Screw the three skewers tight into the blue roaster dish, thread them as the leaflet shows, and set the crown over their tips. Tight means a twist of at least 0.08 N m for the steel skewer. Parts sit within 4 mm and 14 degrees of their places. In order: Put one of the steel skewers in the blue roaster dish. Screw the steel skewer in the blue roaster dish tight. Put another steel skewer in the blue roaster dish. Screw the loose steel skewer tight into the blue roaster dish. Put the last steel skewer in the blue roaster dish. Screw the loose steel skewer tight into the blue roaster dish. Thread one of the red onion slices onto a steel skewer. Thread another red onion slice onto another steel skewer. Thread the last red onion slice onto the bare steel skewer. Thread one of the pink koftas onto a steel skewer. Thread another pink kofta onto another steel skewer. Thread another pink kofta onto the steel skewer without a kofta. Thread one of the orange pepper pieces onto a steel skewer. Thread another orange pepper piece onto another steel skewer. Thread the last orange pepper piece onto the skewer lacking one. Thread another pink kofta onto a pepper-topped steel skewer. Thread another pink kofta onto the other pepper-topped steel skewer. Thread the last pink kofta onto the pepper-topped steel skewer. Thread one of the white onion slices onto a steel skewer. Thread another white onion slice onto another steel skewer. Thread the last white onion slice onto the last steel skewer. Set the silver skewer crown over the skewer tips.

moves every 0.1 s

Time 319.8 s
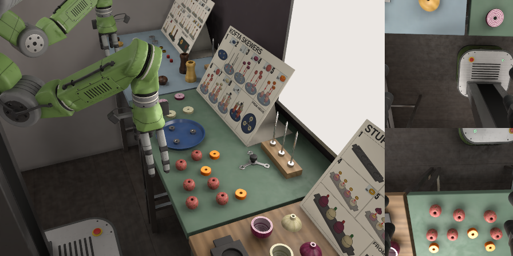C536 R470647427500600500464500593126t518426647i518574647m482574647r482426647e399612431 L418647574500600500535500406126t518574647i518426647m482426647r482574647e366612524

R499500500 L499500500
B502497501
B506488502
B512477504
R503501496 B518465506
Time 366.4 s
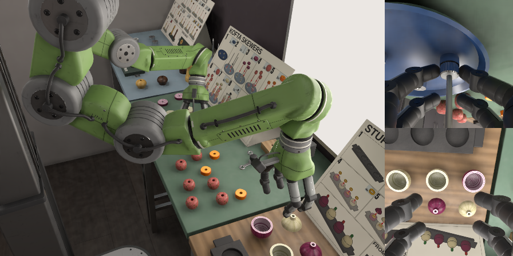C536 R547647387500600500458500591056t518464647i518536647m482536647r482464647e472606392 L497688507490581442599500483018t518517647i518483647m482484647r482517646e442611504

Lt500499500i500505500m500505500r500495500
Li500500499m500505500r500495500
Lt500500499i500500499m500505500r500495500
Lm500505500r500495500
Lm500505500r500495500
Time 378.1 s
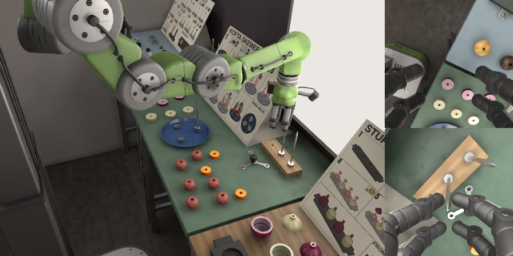C536 R564662476500600500458500409007t518488646i518511647m482511647r482489647e502593430 L424638577500600500569500572056t518536646i518464646m482465646r482536646e413597504

Rt500505500i500494499m500494499r500506499
Rt500503499i500494498m500495498r500505498
Rt500509496i500486493m500487494r500513494
Rt500514492i500478488m500480489r500520489
Rt500515492i500477487m500479488r500521488
Rt500516492i500476488m500478488r500522488
hold
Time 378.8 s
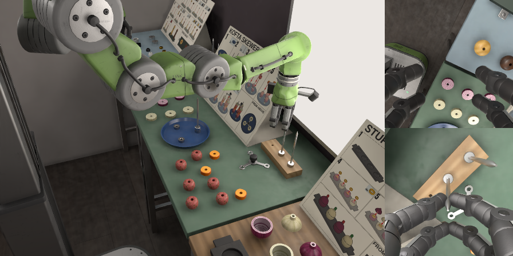C536 R564662476500600500458500409000t518492646i518508646m482505646r482495646e502593430 L424638577500600500569500572056t518536646i518464646m482465646r482536646e413597504

hold
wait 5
R499488498
R498476498
R495469495
R488471490
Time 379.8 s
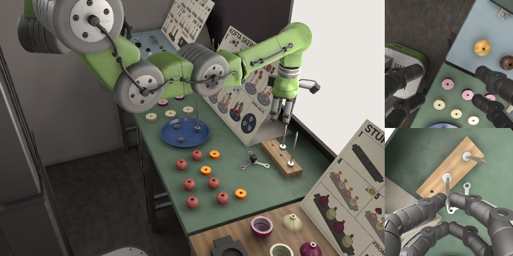C536 R563655475500600500458501409000t518491646i518507647m482505646r482495646e500591429 L424638577500600500569500572056t518536646i518464646m482465646r482536646e413597504

R475480481500496501500
R460491475500489501500
R450499472500479501500
R445502475499471501500
R442503485499466501500
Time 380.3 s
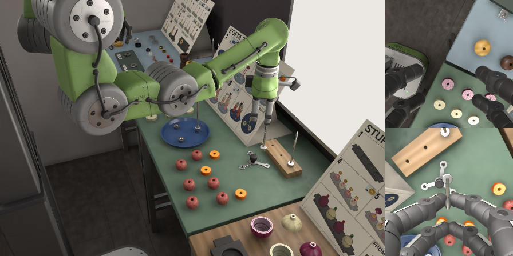C536 R543650464501600501484501401000t518491646i518507647m482505646r482495646e482597417 L424638577500600500569500572056t518536646i518464646m482465646r482536646e413597504

R441502497499465501500
R445500512499465501500
R450498525499465501500
R454496537499466501500
R456495543500467501500
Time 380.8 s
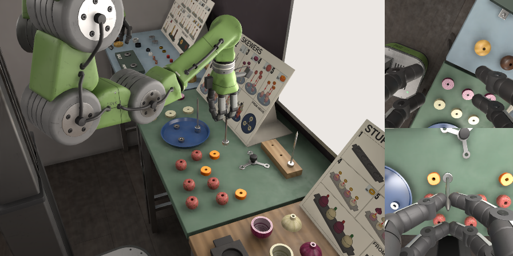C536 R516649472501600500545500411000t518491646i518507647m482505646r482495646e467597413 L424638577500600500569500572056t518536646i518464646m482465646r482536646e413597504

R457493546500468501500
R456493547500468501500
R456493547501468501500
R457493546501468500500
R458493545501468500500
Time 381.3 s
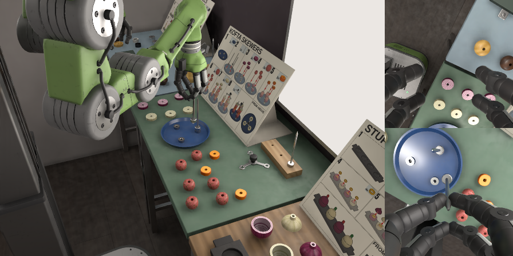C536 R493646497500600499587499450000t518491646i518507647m482505646r482495646e465593426 L424638577500600500569500572056t518536646i518464646m482465646r482536646e413597504

R461493542501470501500
R471496531501478501500
R482499519502487500500
R491500508502494500500
hold
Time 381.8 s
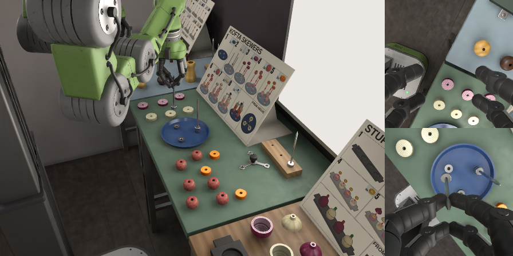C536 R480645512500600500598500482000t518492646i518507647m482505646r482495646e462589437 L424638578500600500569500572056t518536646i518464646m482465646r482536646e413597504

hold
hold
hold
hold
R499500500
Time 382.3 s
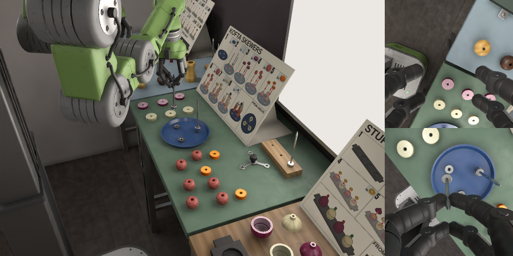C536 R480644512500600500598500482000t518491646i518507647m482505646r482495646e462589437 L424638577500600500569500572056t518536646i518464646m482465646r482536646e413597504

hold
hold
R500499498
hold
hold
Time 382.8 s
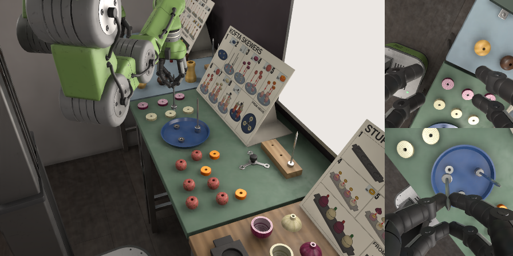C536 R480645512500600500598500482000t518491646i518507647m482505646r482495646e462589437 L424638577500600500569500572056t518536646i518464646m482465646r482536646e413597504

R502509500
R503520501
R503527500
R503528500
R502527499
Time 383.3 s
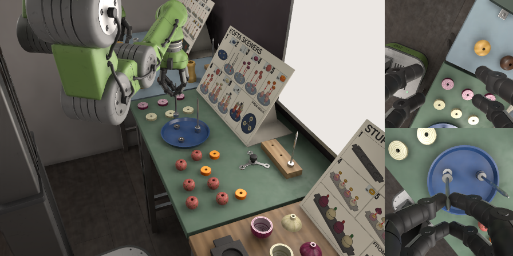C536 R482655513500600500598500482000t518491646i518507647m482505646r482495646e463593438 L424638578500600500569500572056t518536646i518464646m482465646r482536646e413597504

R500522499
R499512498
hold
hold
hold
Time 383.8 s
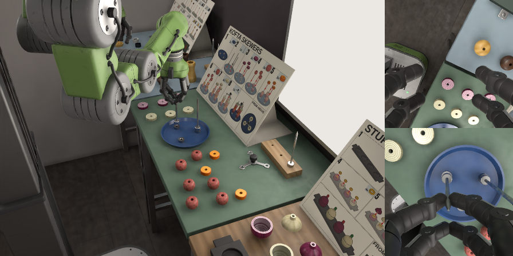C536 R482661513500600500598500482000t518491646i518507647m482505646r482495646e463596438 L424638577500600500569500572056t518536646i518464646m482465646r482536646e413597504

hold
hold
R500500499
hold
R500501498
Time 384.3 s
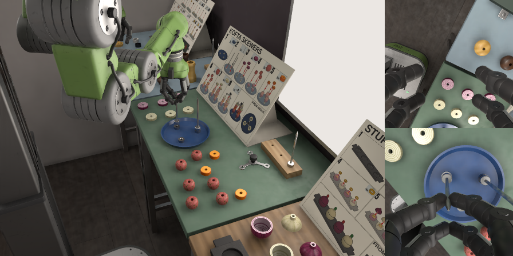C536 R482661513500600500598500482000t518491646i518507647m482505646r482495646e463596438 L424638577500600500569500572056t518536646i518464646m482465646r482536646e413597504

R500501498
R499503499
R499503499
R499503499
R500503498
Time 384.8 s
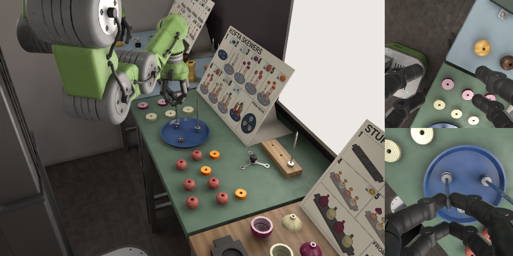C536 R482663513500600500598500482000t518491646i518507647m482505646r482495646e463597438 L424638577500600500569500572056t518536646i518464646m482465646r482536646e413597504

R500503499
R500503498500500500500
hold
R500502498
hold
hold
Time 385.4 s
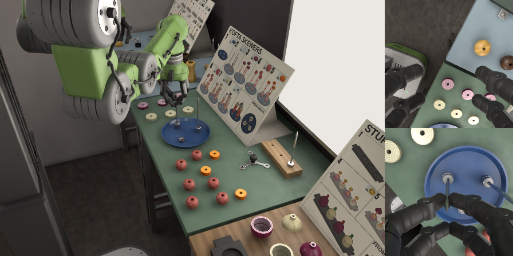C536 R482664513500600501598500482000t518491646i518507647m482505646r482495646e463597438 L424638577500600500569500572056t518536646i518464646m482465646r482536646e413597504

R500497498 L500499499
R500494498
R500494498
hold
hold
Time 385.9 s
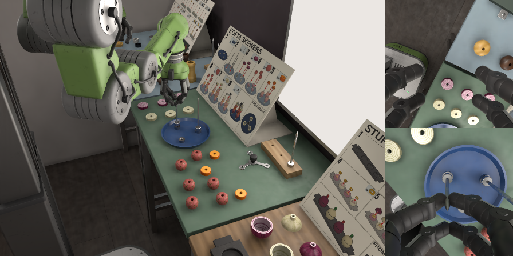C536 R482662513500600500598500482000t518491647i518507647m482505646r482495646e463597438 L424638578500600500569500572056t518536646i518464646m482465646r482536646e413597504

hold
hold
hold
R499499499
R499498498
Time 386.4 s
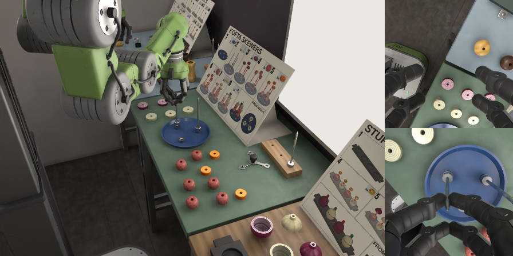C536 R482662513500600500598500482000t518491647i518507647m482505646r482495646e463597438 L424638578500600500569500572056t518536646i518464646m482465646r482536646e413597504

R499498498
R499499498
R499501498
R499503499
R499504499
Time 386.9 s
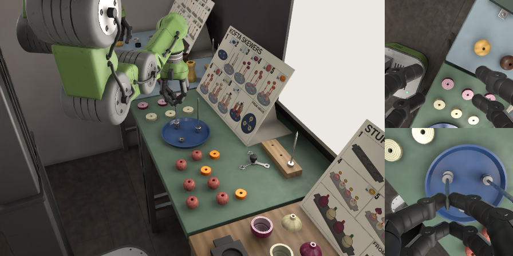C536 R482663513500600501598500482000t518491646i518507647m482505646r482495646e463597438 L424638577500600500569500572056t518536646i518464646m482465646r482536646e413597504

R499505499
R500505498
R500506497
hold
hold
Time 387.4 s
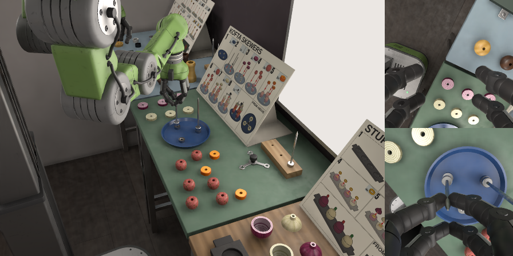C536 R482663513500600501598500482000t518491646i518507647m482505646r482495646e463597438 L424638577500600500569500572056t518536646i518464646m482465646r482536646e413597504

R498501497
R498498497
R499498497
R500498498
hold
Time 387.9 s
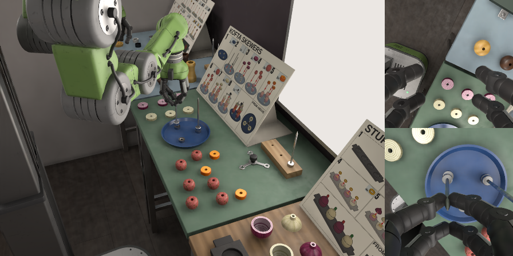C536 R482662513500600500598500482000t518491646i518507647m482505646r482495646e463597437 L424638578500600500569500572056t518536646i518464646m482465646r482536646e413597504

hold
hold
hold
hold
R499499498
